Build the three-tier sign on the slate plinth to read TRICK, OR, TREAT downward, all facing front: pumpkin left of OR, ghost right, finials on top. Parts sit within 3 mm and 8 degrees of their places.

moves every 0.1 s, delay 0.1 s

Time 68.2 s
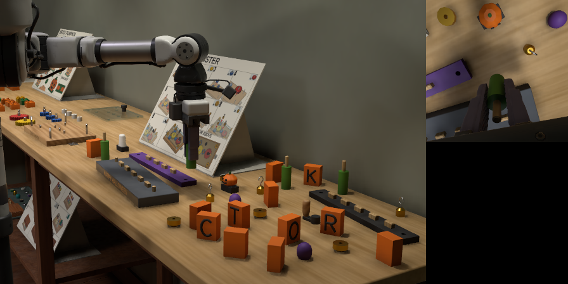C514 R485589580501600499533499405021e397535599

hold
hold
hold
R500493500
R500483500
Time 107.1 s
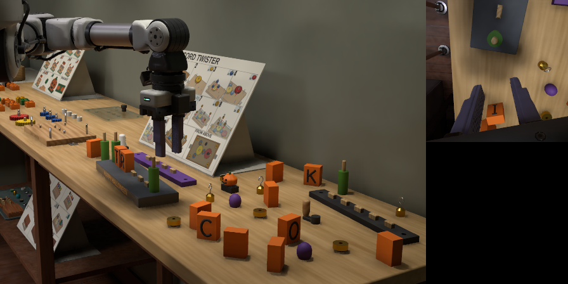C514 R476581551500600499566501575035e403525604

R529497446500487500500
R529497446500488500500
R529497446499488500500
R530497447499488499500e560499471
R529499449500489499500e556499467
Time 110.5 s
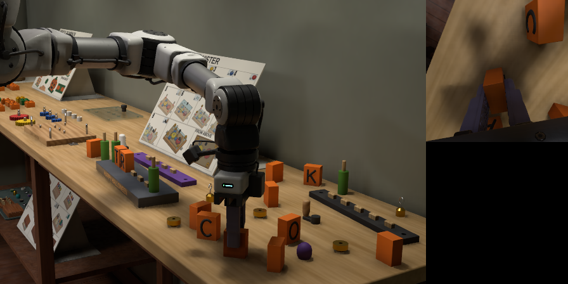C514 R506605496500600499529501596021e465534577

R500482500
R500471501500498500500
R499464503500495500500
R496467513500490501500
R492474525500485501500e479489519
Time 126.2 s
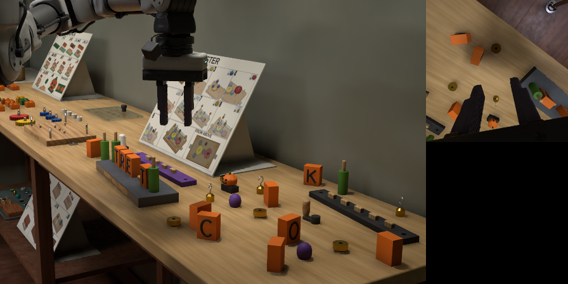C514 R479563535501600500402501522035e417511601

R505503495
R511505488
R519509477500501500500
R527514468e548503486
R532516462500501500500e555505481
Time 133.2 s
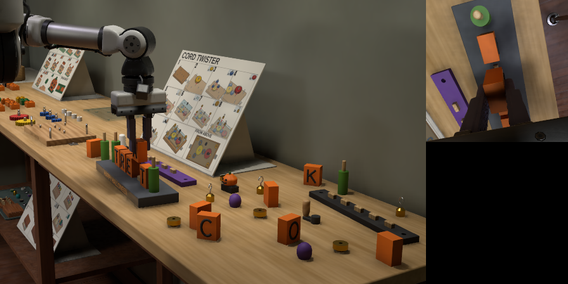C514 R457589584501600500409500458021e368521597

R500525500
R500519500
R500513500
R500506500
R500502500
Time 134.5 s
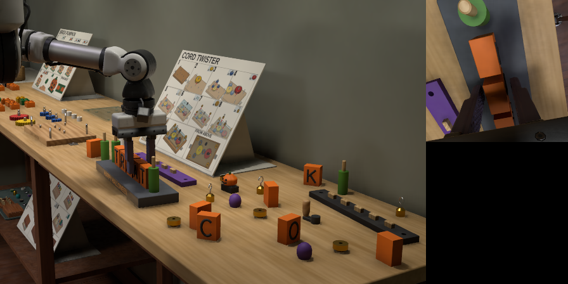C514 R457599585501600499409500458035e369527598

R500496500
R500488500
R500481501
R500476502500499500500
R501476507500499500517
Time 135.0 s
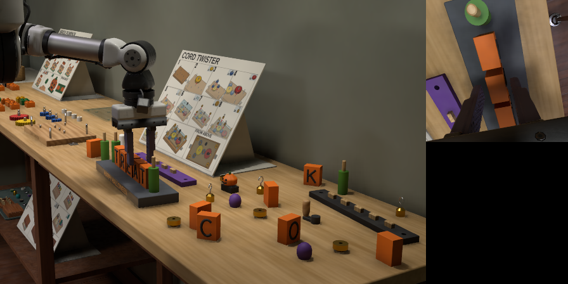C514 R457593585501600500409501458035e368524597

R503480514500499500500
R504486523500499500500
R506491531500498500500
R508494539500497500500e508502503
R509497547500497500500
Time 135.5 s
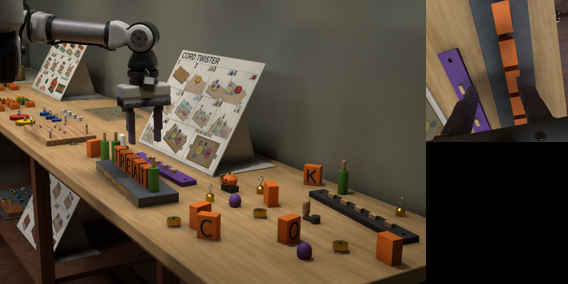C514 R459584597501600500411501455052e369519597

R509500550500497500500
R509502550501497500500
R508504544501498500500
R506507534
R504509521501499500500
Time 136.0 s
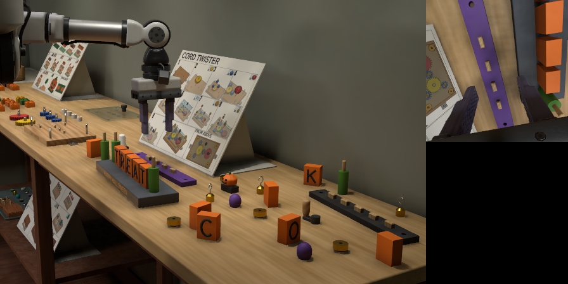C514 R464585622501600499413500451052e376521600

R502510510
R501508503
hold
R500501500
hold
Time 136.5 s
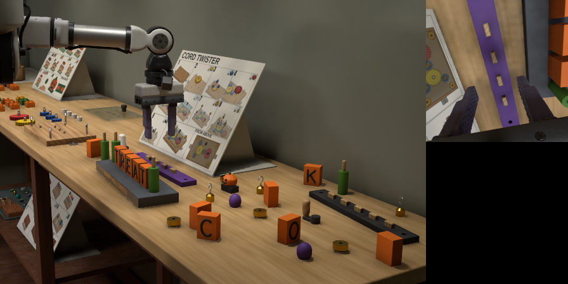C514 R465589626501600500413500450052e379523601

hold
R500510500
R500522500
R500536500
R500544500
R500536500
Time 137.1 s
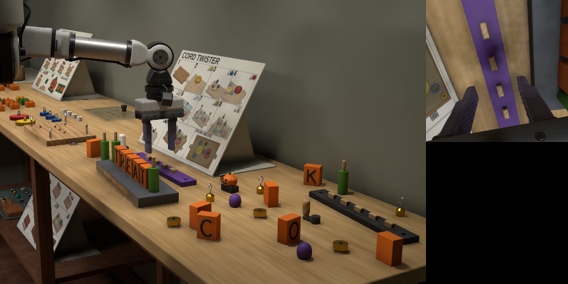C514 R465600626501600500413500450052e379528601

R500523500
R500511500
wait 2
R500500499500500500460
R500500500500500500460
R500500500500500500460
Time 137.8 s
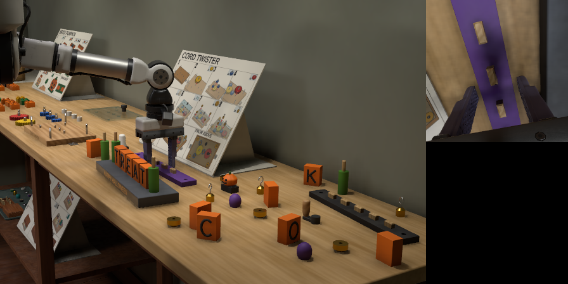C514 R465609626501600500413501450052e380533601

hold
R500499500500500500460
R500499500500500500490
R500500500500500500490
R500500500500500500490
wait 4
R500492500
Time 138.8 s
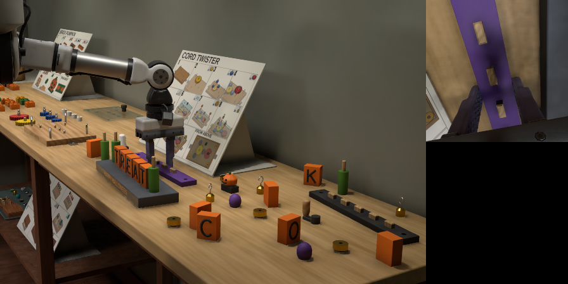C514 R465609626501600500413501450039e380533601

R500483500
R500474500
R500469499e495489499
R498470496e494489499
R496474492500501500500
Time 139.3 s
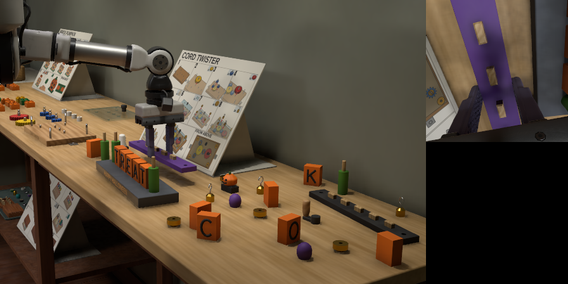C514 R465599626501600500413501450039e379529601

R494477484500502500500
R491478477500502500500
R487479469500503500500
R484479463499503500500
R483481459499503500500
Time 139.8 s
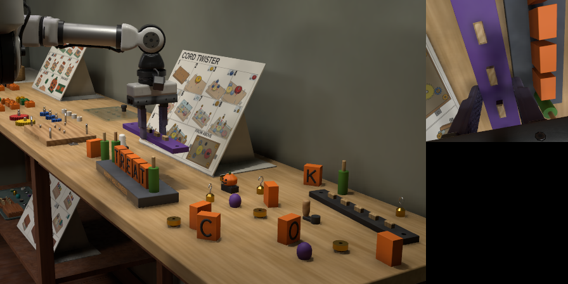C514 R461586615501600501412501453039e372522599

R483484459500503500500
R486490466500503500500
R490497475
R495504486
R498507494
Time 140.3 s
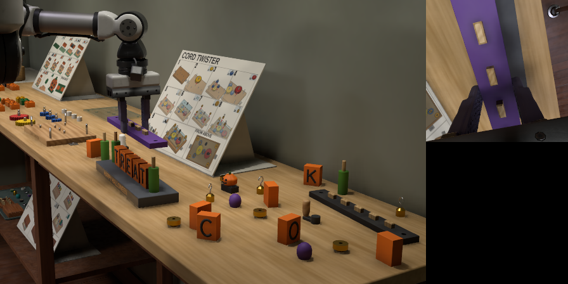C514 R453579596502600501409502458039e362517594

R499505498
hold
hold
R500506501
R500513501499500500500
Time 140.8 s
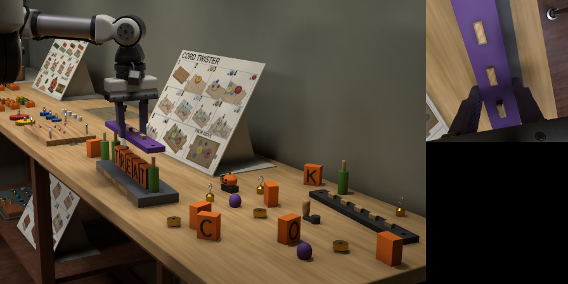C514 R452581595501600501409502458039e361518594

R501515500
R501514500
R500514500
R500512500
R500507499
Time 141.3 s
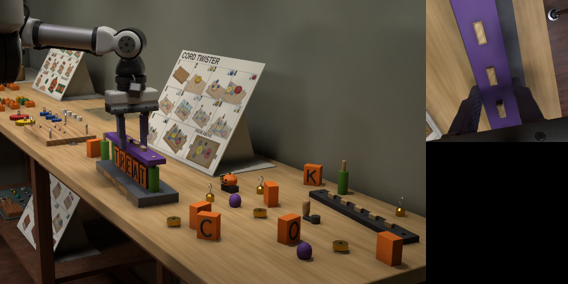C514 R452589595501600500409501458039e362522594

hold
hold
R500501500500500500514
hold
hold
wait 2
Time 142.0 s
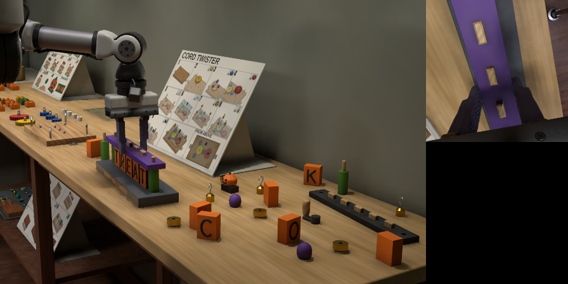C514 R452590595501600500409501458040e362522594

hold
R500496500
R500489500
R500482501
R499478503e497491498
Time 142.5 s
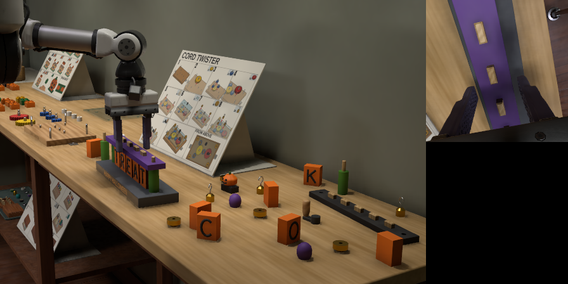C514 R452588595502600500409501458053e362521594

R495479510500500500481e496494497
R491483518
R487490528500501500500
R483496537
R480500544
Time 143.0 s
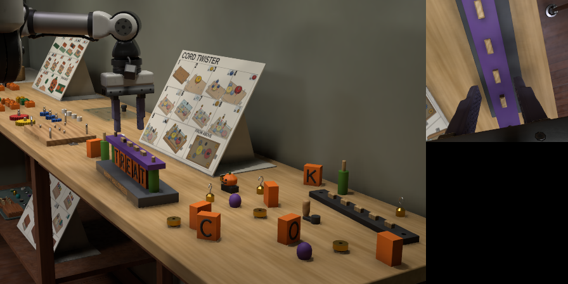C514 R449579603502600500409501458036e358518592

R477503549500501500500
R476505552
R476505553
R477506551501501501500
R477507549e504508503
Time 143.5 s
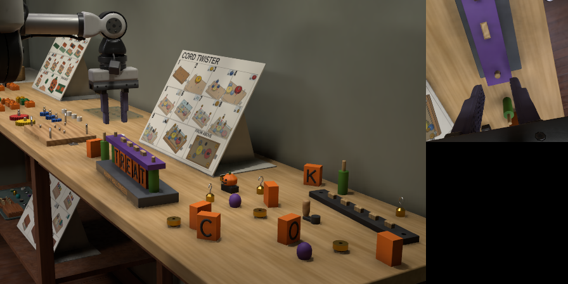C514 R437580630502600499409501459034e355520591

R480508543
R485510534
R491511522501501500500
R496511510
R499509502
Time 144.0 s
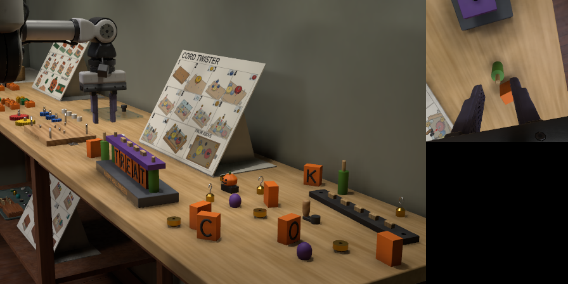C514 R428585650501600500408501461034e358523593

hold
hold
hold
R500508501
R500518501
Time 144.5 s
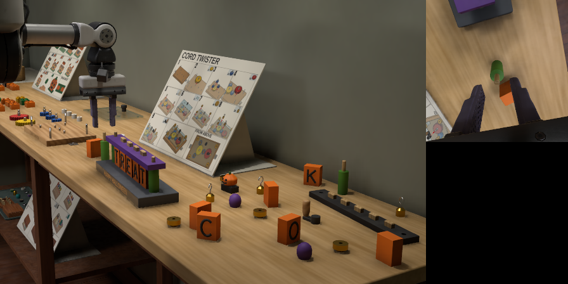C514 R427588651501600500408501461034e358525593

R500531500
R500537500
R501531500
R501520500
R500510499
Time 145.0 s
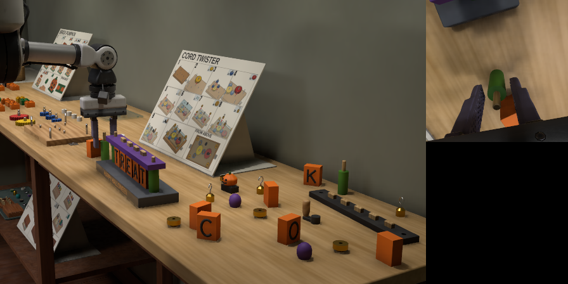C514 R428602651501600500408501461034e359532593

hold
hold
R500499500500500500466
hold
hold
hold
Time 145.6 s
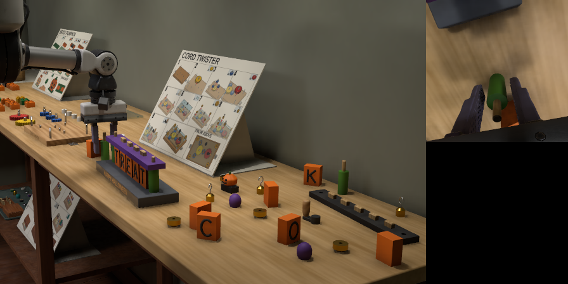C514 R428605651501600500408501461030e359533593

hold
hold
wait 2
R500492500
R500482500
R500471500
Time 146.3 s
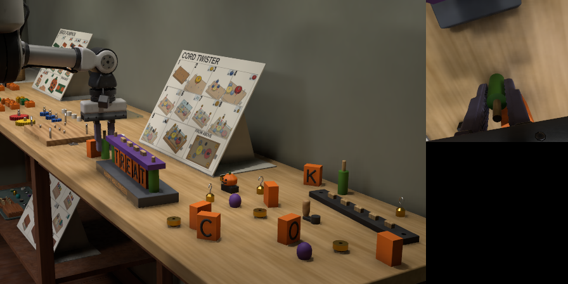C514 R428602651501600500408501461021e359532593

R500465498
R503467494500499500500
R505472488
R509474479
R513474470499499500500
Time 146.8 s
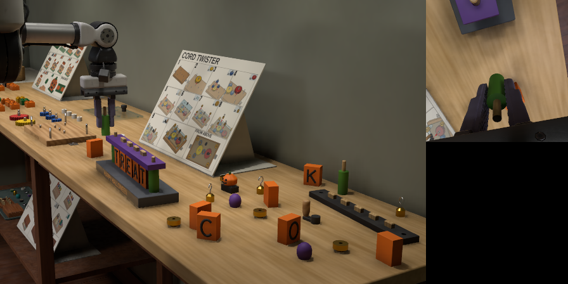C514 R429586647501600501408501460021e357524592

R517475463499498500500e495488496
R517478461e497490497
R515485465500499501500e498493498
R512493473e499495499
R507502484
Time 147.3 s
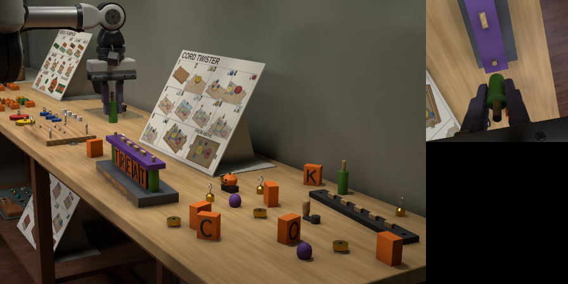C514 R437575628500600501409501458021e355517590

R503507493
R501506498
hold
hold
hold
R500505501
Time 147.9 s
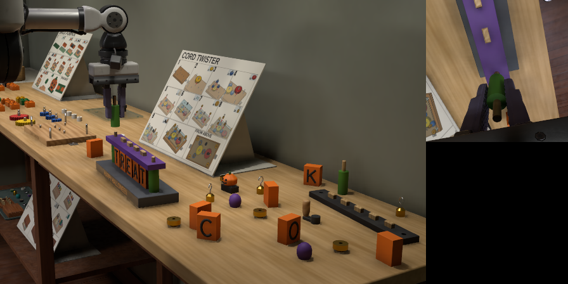C514 R438577625500600500409500458021e355517590

R500510501
R500512500
R500511500
R500509500
R500508500
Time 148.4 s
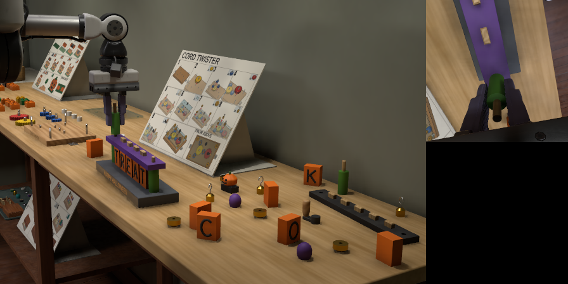C514 R438582625500600500409500458021e355520591

hold
hold
hold
R500502500500500500514
hold
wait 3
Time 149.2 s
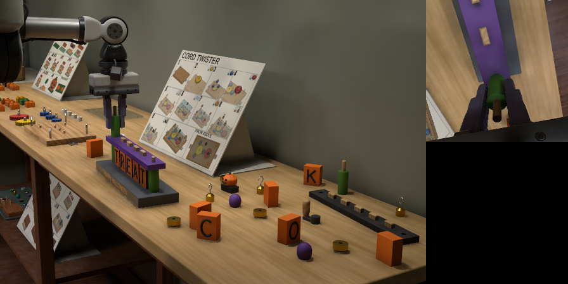C514 R438583625500600500409500458027e355521591

hold
R500494500
R500486500
R500474500500501500500
R500462500499502500500
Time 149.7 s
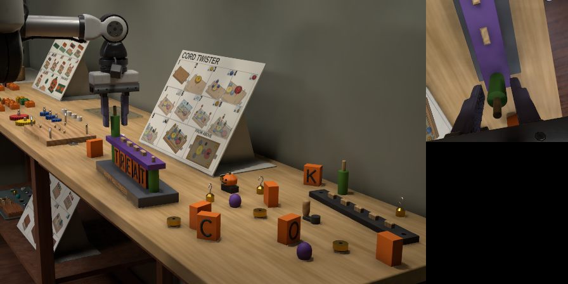C514 R438581625500600501409501458035e355519590

R505460498499508499500
R515468494499517499500
R527481490499525500500
R537493486498531500500
R542500484498535500500
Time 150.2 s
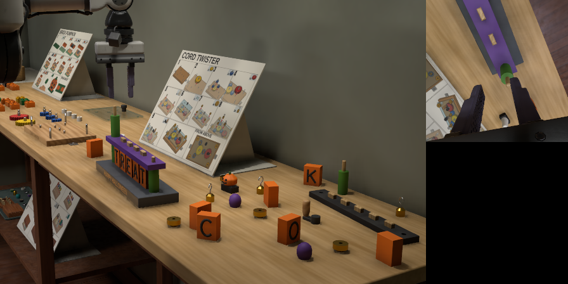C514 R444564622501600499402501481035e360511592

R542505484498537500500e538509517
R540507485498537501500e537511515
R539507485498537501500
R537506486498538501500
R536506486498538501500
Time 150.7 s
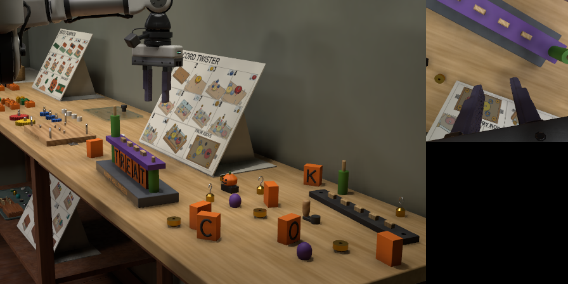C514 R466566614498600495412500548035e380515600

R535506487498538501500
R535506487499538501500
R535506487499538502500
R534506488499539502500
R534506489500539502500
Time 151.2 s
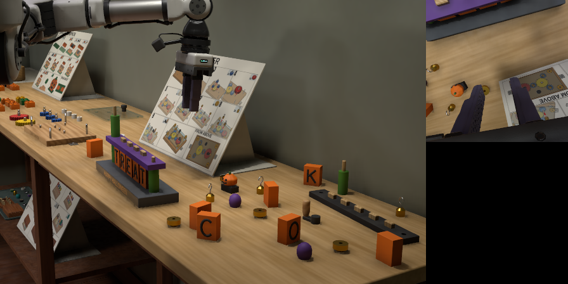C514 R486569607491600496467501594035e401517603

R534506488500538502500
R534505488501538502500
R534505489501539502500
R534505489501539501500
R535506489501539501500
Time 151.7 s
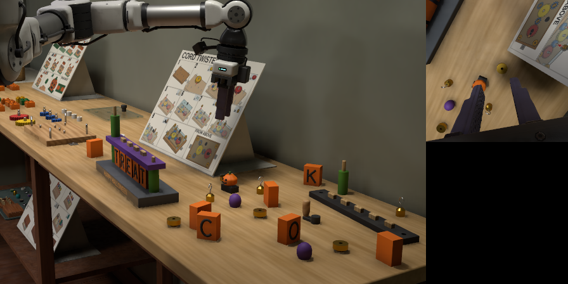C514 R504572600487599505539500592035e422517601

R535506489502538502500
R536506489502538501500
R537506488502539501500
R537506488502539501500
R539505487502538500500
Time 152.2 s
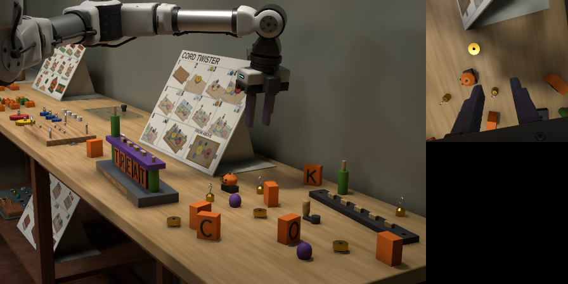C514 R524576594492599515591500542035e439518595

R540506487502538500500
R541507487503538499500
R542507486503537499500
R544507484502536499500
R545508483502536499500
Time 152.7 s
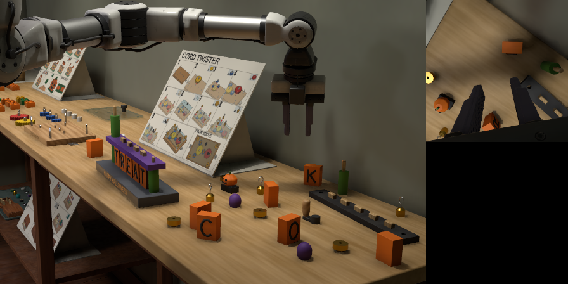C514 R546579587506598521596500472035e453519587

R541510485502532498500
R535512488501526498500
R524513491501518499500
R512513495501510499500
R504509499500504499500
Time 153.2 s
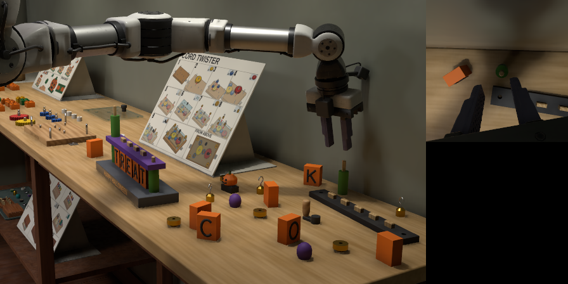C514 R566585579518597516568499427035e466524577

R500504501
R500501500
R500500500500500500500
hold
hold
R502509502
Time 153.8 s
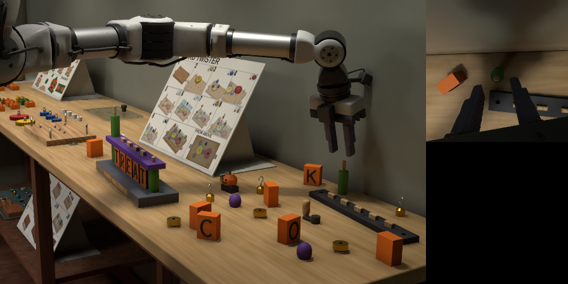C514 R567587579520597516566499425035e466526577

R505519505
R506531505
R505537503
R502532502
R501520501
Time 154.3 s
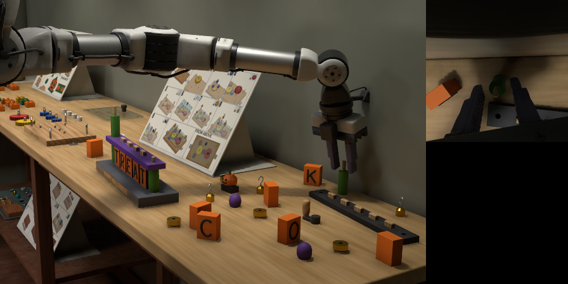C514 R569599580519597516566499425035e468532574

R500509500
hold
hold
R500499500500500500465
hold
hold
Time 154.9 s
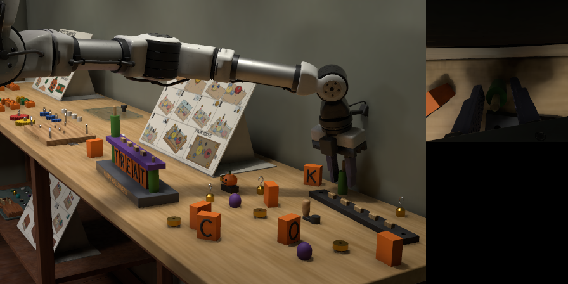C514 R569605581520597516566499425035e469535574

hold
hold
hold
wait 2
R500492500
R500482500
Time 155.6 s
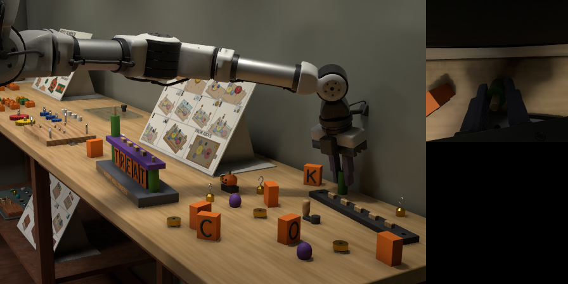C514 R569605581520597516566499425021e469535574

R499471500500499500500e499489503
R497464499500497500500
R487466499500494500500
R475474497500491500500
R461480495500487500500
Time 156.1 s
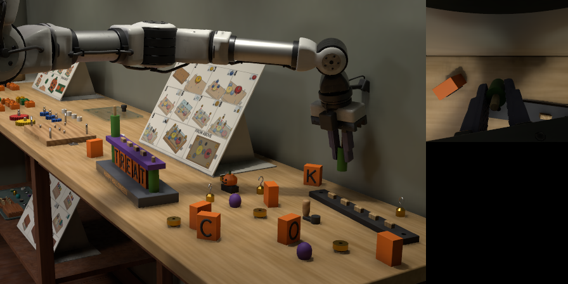C514 R567590580519597517569499428021e466528577

R449485493499483501500
R443489492499480501500
R441492492499478501500
R440493492499477501500
R440493491499477501500
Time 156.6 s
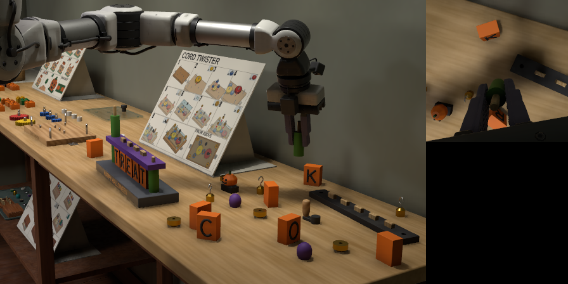C514 R540581577513597522589499453021e447520591

R440492491499477501500
R440493491500476501500e464494513
R440493491500476501500e464495511
R440493491499477501500e462496510
R439492491499477501500e462496508
